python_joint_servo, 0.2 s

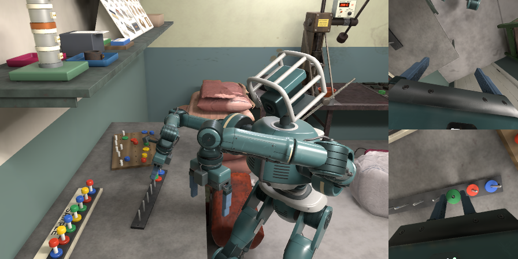R joints 87 83 -75 130 -104 102 95, 367 -391 77, 21 -28 -94, -79 -61 1, 33. L joints 124 12 -102 68 -58 98 -125, 492 43 232, 0 0 -100, 0 100 0, 110. Torso joints 245. Base. Camera 1004 509 752, -64 -66 -40, -72 70 0
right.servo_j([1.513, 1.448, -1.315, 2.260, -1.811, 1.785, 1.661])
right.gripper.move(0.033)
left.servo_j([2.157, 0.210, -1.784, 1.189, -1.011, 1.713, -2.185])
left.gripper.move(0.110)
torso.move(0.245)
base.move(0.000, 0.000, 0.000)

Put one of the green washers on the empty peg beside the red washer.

right.servo_j([1.487, 1.457, -1.330, 2.268, -1.836, 1.756, 1.667])
right.gripper.move(0.029)
left.servo_j([2.156, 0.210, -1.784, 1.188, -1.011, 1.714, -2.185])
